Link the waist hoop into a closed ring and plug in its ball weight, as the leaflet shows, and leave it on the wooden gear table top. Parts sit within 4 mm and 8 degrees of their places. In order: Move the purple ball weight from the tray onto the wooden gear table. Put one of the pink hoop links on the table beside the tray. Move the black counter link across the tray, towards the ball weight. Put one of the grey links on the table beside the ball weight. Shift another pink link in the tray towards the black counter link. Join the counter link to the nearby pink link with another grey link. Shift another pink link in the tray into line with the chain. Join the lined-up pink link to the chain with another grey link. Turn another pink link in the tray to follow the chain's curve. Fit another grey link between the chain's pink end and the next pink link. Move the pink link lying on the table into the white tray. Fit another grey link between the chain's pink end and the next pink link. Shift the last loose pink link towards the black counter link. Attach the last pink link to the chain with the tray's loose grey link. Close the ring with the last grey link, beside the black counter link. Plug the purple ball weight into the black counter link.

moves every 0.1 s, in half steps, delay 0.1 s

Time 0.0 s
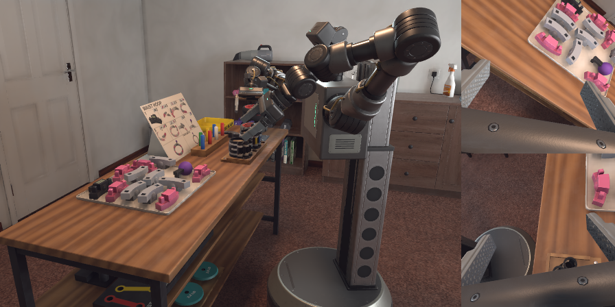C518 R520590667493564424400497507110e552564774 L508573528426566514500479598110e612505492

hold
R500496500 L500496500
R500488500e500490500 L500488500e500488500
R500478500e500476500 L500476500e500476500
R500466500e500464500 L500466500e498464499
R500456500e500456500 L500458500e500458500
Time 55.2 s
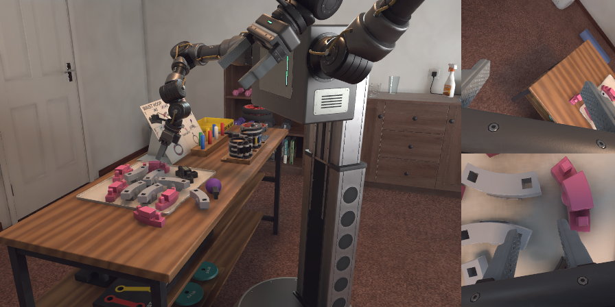C518 R426627619458591504510500600046e449529672 L499522434426566488467479592110e609453437

R566502379499522497500e408512267
R564500387499522497500e434492257
R557500399501520498500e460476264
R544500426501514498500e486466313
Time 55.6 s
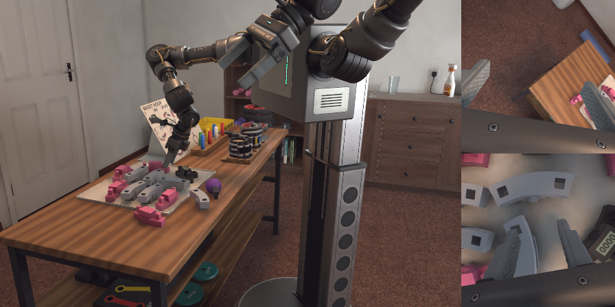C518 R438627596460591509524501597046e431531631 L499522434426566488467479592110e609452437

R529500452501510498500e501472375
R512500479e503480442
Re502492480
hold
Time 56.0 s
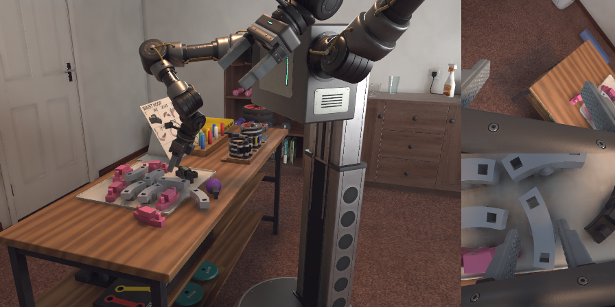C518 R443627588462592512530500596046e430525604 L499522434426566488467479592110e609453437

R502500501
hold
hold
R501510498
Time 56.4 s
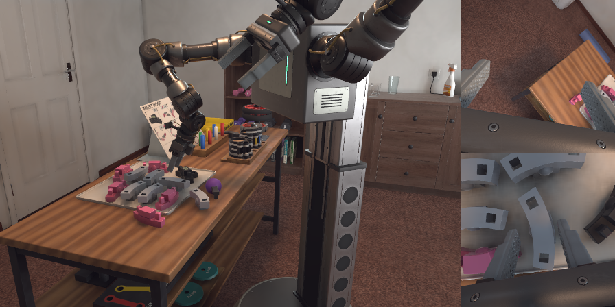C518 R444627588462592512529500596046e430525604 L499522434426566488467479592110e609453437

R500524500
R500544500
R500556500
R500552500
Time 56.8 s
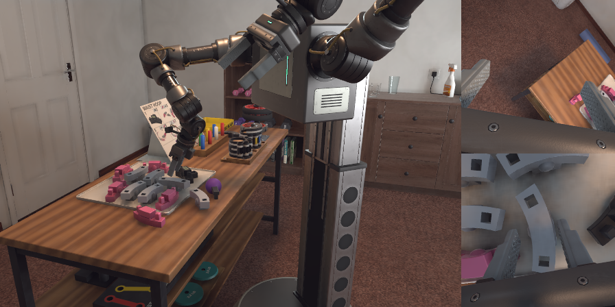C518 R444633588462592512529500596046e430529604 L499522434426566488467479592110e609453437

R500538500
R500520500
R502508501
hold
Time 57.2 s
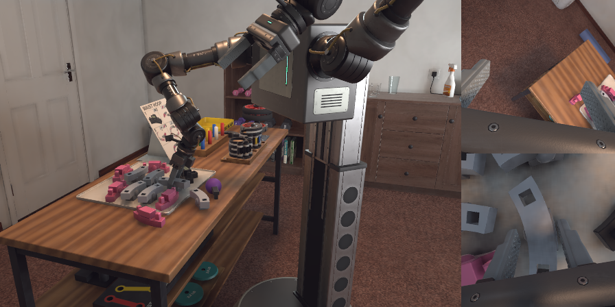C518 R443640588462592512529500596046e431536605 L499522434426566488467479592110e609453437

R500500500
hold
R500500500500500500460
R500500500500500500460
R500500500500500500460
R500500500500500500466
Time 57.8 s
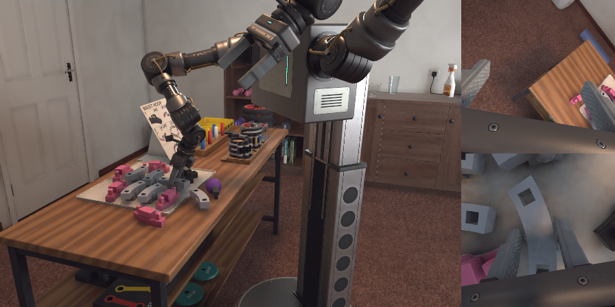C518 R444640588462592512529500596033e431536605 L499522434426566488467479592110e609453437

hold
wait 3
R500486500
R500468500
R500444500
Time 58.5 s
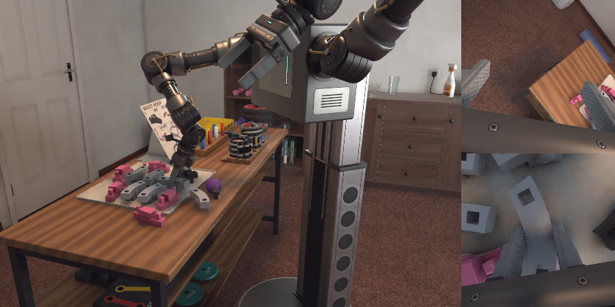C518 R443638588462592512529500596033e431536605 L499522434426566488467479592110e609453437

R497432505
R488442521500504500500
R474464543500510500500
R455484571500516500500e497468599
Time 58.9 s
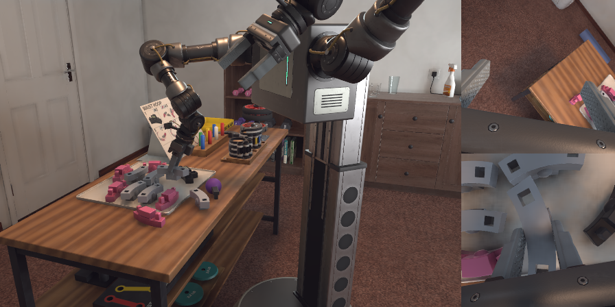C518 R442627590462592512531500595033e429526607 L499522434426566488467479592110e609453437

R443494594500520500500e504474633
R437500604499524502500e517498661
R440500599499522502500
R455500576499516502500e529510620
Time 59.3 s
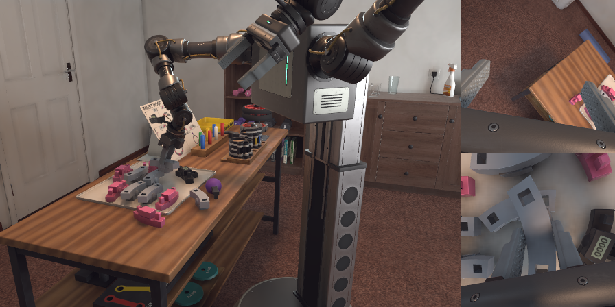C518 R430626609464592518545501589033e432523638 L499522434426566488467479592110e609453437

R471498548499510502500e524510580
R488498521e514512540
R493498508500502500500
R498500499
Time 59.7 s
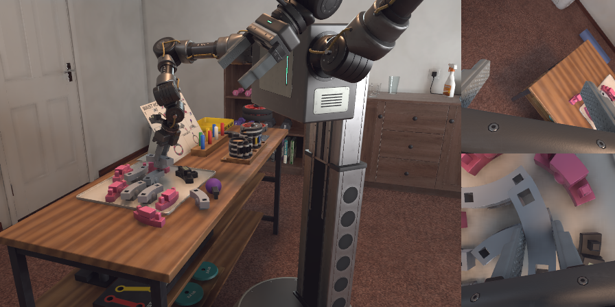C518 R426626616464592519549501587033e435524648 L499522434426566488467479592110e609452437

hold
hold
R508500511
R514500524
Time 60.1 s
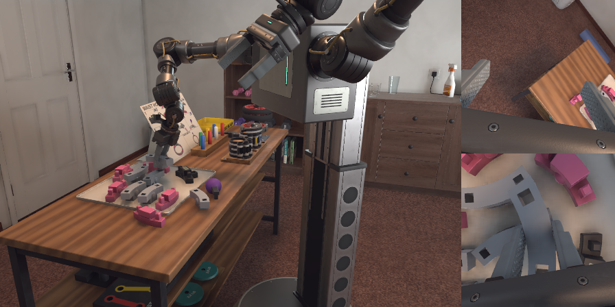C518 R426626616465592519549501587033e435524648 L499522434426566488467479592110e609453437

R528500548
R539500565
R542504572
R537508564e548518577
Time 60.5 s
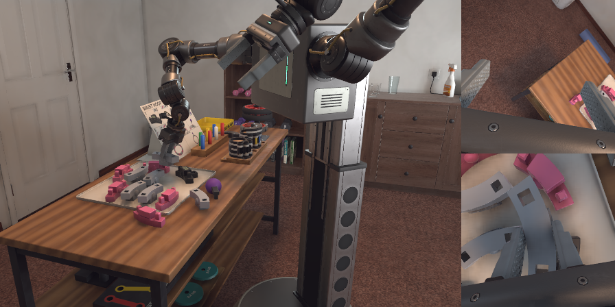C518 R432626625465592519549501587033e439525657 L499522434426566488467479592110e609453437

R524520543e540528555
R512530523e527534534
R505532507e515530511
R502524501e511526509
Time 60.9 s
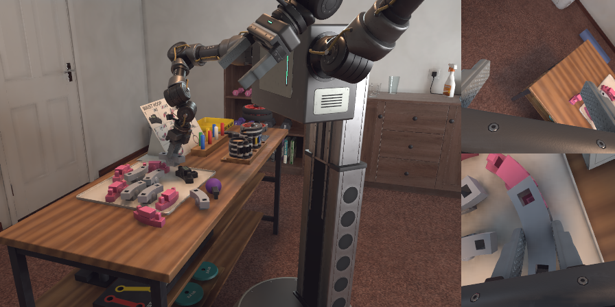C518 R436631633465592519549501587033e446529669 L499522434426566488467479592110e609453437

R500512500500500500500e508516502
hold
hold
hold
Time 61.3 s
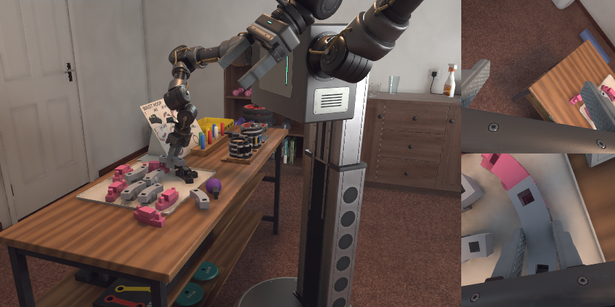C518 R436633633465592519549501587033e448533670 L499522434426566488467479592110e609453437

hold
R500500500
R500504500
R500508500
R500510500
R500510500
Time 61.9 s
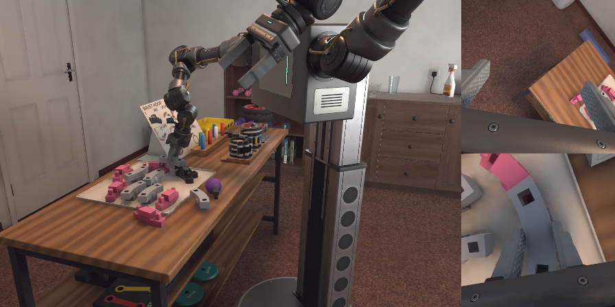C518 R436634633465592519549501587033e448534670 L499522434426566488467479592110e609453437

R500512500
R501512498
R501512498
R501512498
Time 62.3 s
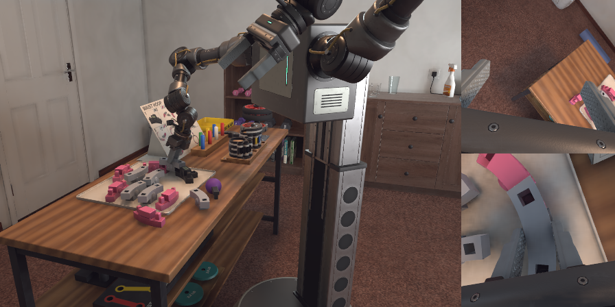C518 R436636633465592519549501587033e448535669 L499522434426566488467479592110e609453437

R502512501
R502512501
R502512501
R500510500
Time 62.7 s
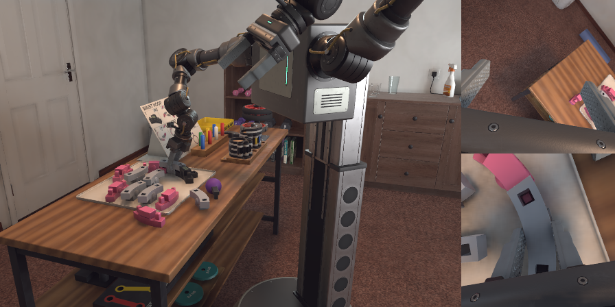C518 R436638633465592519549501587033e448536669 L499522434426566488467479592110e609453437

hold
R500500500500500500513
hold
hold
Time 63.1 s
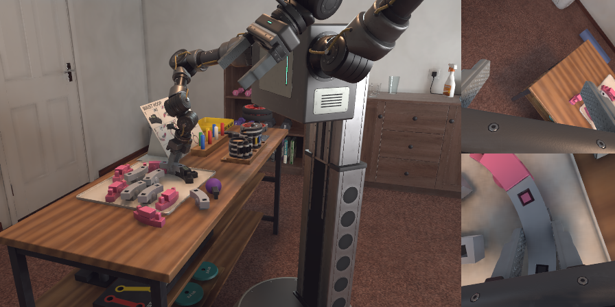C518 R436640633465592519549501587033e448537669 L499522434426566488467479592110e609453437

R500500500
hold
hold
R500486500
R497470498500496500500
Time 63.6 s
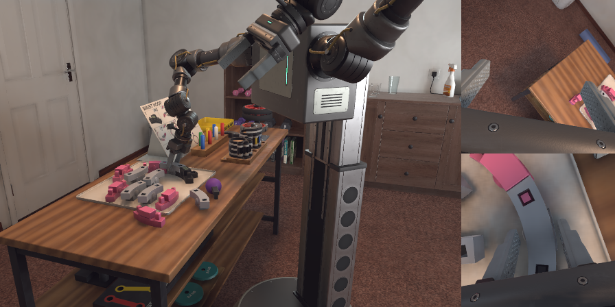C518 R436640633465592519549501587046e448537669 L499522434426566488467479592110e609453437

R482448495500484500500
R467440493502470501500
R447450489501450503500
R433472485501436503500
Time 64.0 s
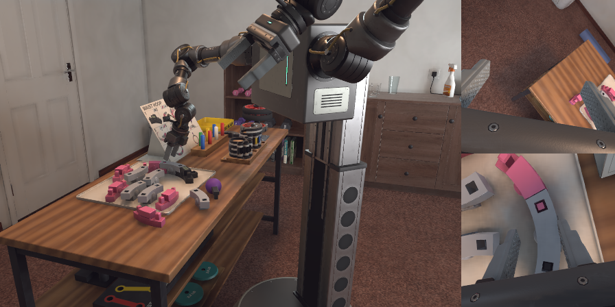C518 R432630632462591514537501593046e450532673 L499522434426566488467479592110e609453437

R419488485501424503500e549482555
R411494480500418504500e539488540
R405496477499410506500e528492527
R402498475497404505500e510494510
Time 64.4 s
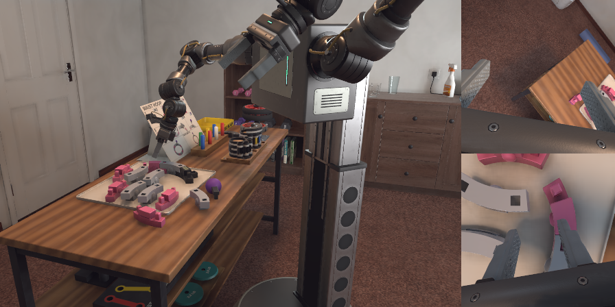C518 R416628628459591495487500599046e458528683 L499522434426566488467479592110e609453437

R401498477497400505500e488494489
R399498476497398505500
R403500477497400505500
R412502481496406503500
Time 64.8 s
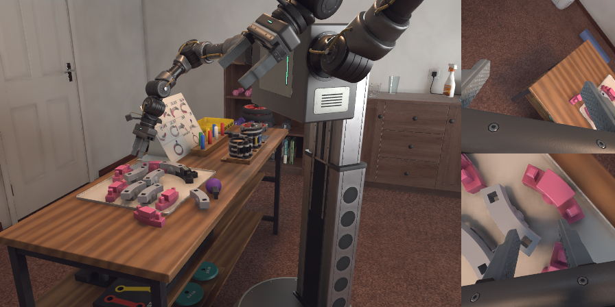C518 R395627623471589466424500565046e454527679 L499522434426566488467479592110e609452437

R427498482496420503500
R450496488496444503500
R472496493499466502500
R489498499
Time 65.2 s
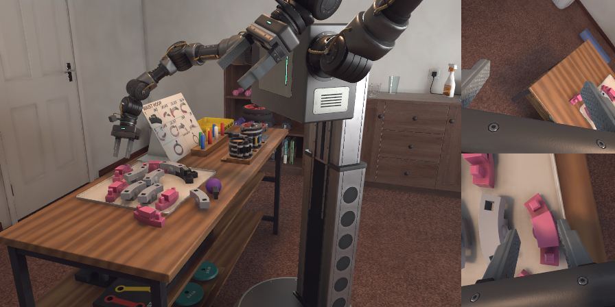C518 R385627621486588455405500530046e446528668 L499522434426566488467479592110e609452437

hold
hold
hold
R500512500
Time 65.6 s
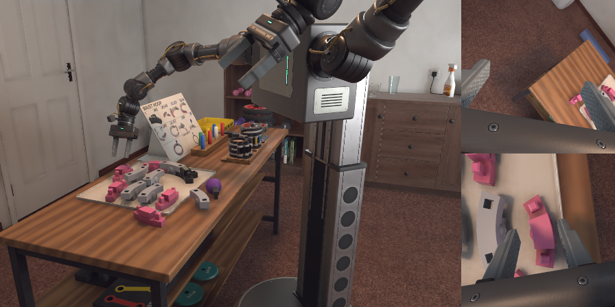C518 R384627621488588455403500526046e444529665 L499522434426566488467479592110e609452437

R500526500
R502546501
R500556500
R500552500
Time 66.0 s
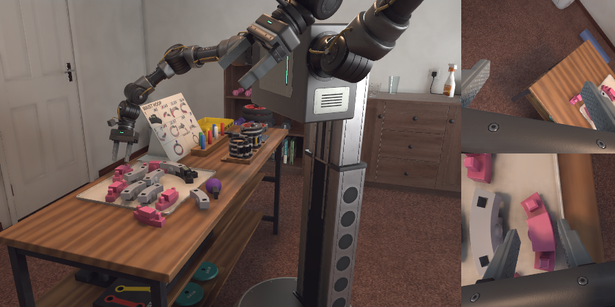C518 R384635621488589455404500526046e443534663 L499522434426566488467479592110e609452437

R500538500
R500520500
R502510501
R500502500
